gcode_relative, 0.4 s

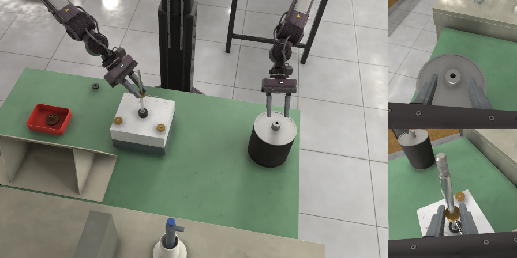R 500 -1 1003, 26 72 -64, 94 -34 0, 23. L 458 474 960, 75 14 -65, 18 -98 0, 50. Base. Camera 1376 309 2025, -59 -8 -80, -18 98 4

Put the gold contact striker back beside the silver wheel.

T1 G91 G1 X0.0 Y-0.6 Z-65.3 A0.0 B0.0 C0.0 S0.0
